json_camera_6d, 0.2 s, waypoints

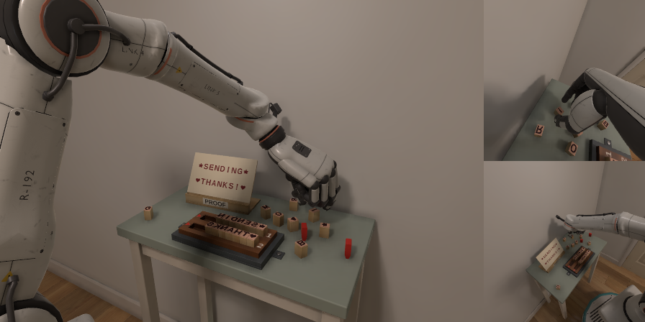R 181 100 787, 17 82 55, 87 14 -48, 22, tips 21 37 176, 22 97 178, 9 62 105, -14 57 94, -30 55 85. Base. Camera 1238, -3 -94 -33
{"arm": {"position": [0.181, 0.100, 0.787], "rotation": [0.469, -0.554, 0.688, 0.867, 0.138, -0.479], "gripper": 0.022, "thumb": [0.021, 0.037, 0.176], "index": [0.022, 0.097, 0.178], "middle": [0.009, 0.062, 0.105], "ring": [-0.014, 0.057, 0.094], "little": [-0.030, 0.055, 0.085]}, "base": [0.000, 0.000, 0.000]}

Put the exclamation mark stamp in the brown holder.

{"arm": {"position": [0.181, 0.100, 0.788], "rotation": [0.235, -0.525, 0.818, 0.968, 0.053, -0.244], "gripper": 0.022, "thumb": [0.021, 0.036, 0.176], "index": [0.021, 0.097, 0.178], "middle": [0.009, 0.062, 0.106], "ring": [-0.014, 0.057, 0.094], "little": [-0.030, 0.056, 0.084]}, "base": [0.000, 0.000, 0.000]}
